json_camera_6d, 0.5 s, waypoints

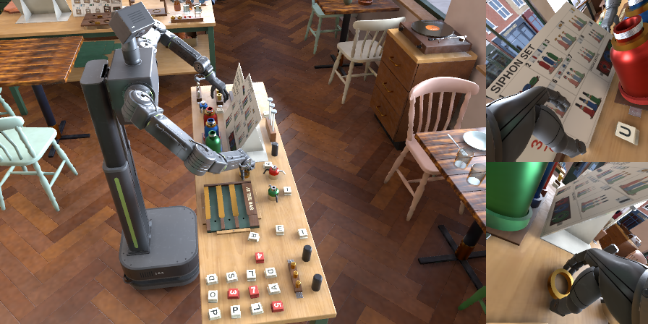R 9 53 1900, 1 74 67, 29 -64 71, 52, tips 13 7 105, 20 73 106, 5 71 105, -8 34 56, -18 32 50. L -130 -344 2144, 0 75 66, -92 -26 30, 62, tips 12 -2 104, 20 -77 106, 5 -76 105, -8 -34 55, -18 -33 50. Base. Camera 1312, -1 -75 -66
{"right": {"position": [0.009, 0.053, 1.900], "rotation": [-0.956, -0.192, 0.223, 0.295, -0.639, 0.711], "gripper": 0.052, "thumb": [0.013, 0.007, 0.105], "index": [0.020, 0.073, 0.106], "middle": [0.005, 0.071, 0.105], "ring": [-0.008, 0.034, 0.056], "little": [-0.018, 0.032, 0.050]}, "left": {"position": [-0.130, -0.344, 2.144], "rotation": [-0.394, 0.610, -0.687, -0.919, -0.258, 0.298], "gripper": 0.062, "thumb": [0.012, -0.002, 0.104], "index": [0.020, -0.077, 0.106], "middle": [0.005, -0.076, 0.105], "ring": [-0.008, -0.034, 0.055], "little": [-0.018, -0.033, 0.050]}, "base": [0.000, 0.000, 0.000]}

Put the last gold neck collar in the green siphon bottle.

{"right": {"position": [0.009, 0.053, 1.900], "rotation": [-0.955, -0.192, 0.224, 0.295, -0.639, 0.711], "gripper": 0.046, "thumb": [0.013, 0.009, 0.105], "index": [0.020, 0.066, 0.105], "middle": [0.006, 0.068, 0.105], "ring": [-0.008, 0.033, 0.056], "little": [-0.018, 0.032, 0.049]}, "left": {"position": [-0.130, -0.344, 2.143], "rotation": [-0.394, 0.610, -0.687, -0.919, -0.258, 0.298], "gripper": 0.062, "thumb": [0.012, -0.001, 0.104], "index": [0.020, -0.077, 0.106], "middle": [0.005, -0.076, 0.105], "ring": [-0.008, -0.034, 0.055], "little": [-0.018, -0.033, 0.049]}, "base": [0.000, 0.000, 0.000]}
